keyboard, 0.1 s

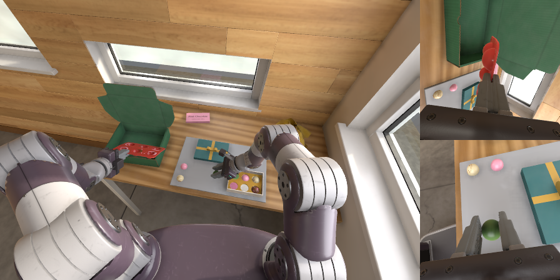R 25 820 430, -65 75 13, 19 0 98, 31. L -344 646 426, 16 57 81, 11 -82 56, 2. Base. Camera 898, 0 80 61, 100 0 0

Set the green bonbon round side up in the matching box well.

R> d22 f1 w3 k1 l1 x3 L> x2
